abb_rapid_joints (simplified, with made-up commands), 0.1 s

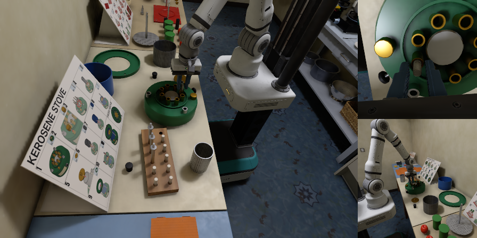R joints -22 15 130 0 34 114, 416 141 114, 0 0 -100, 100 -5 0, 22. Torso joints 474. Base. Camera 683 846 722, -25 -63 -73, -96 23 13
MoveAbsJ [-21.6,15.2,130.2,0.1,34.4,114.3], v10, fine, tool0;
g_MoveTo 22.1;
Set_torso [474.4];
Set_base [0.0,0.0,0.0];

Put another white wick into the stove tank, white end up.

MoveAbsJ [-21.6,14.9,130.1,0.1,34.9,114.2], v20, fine, tool0;
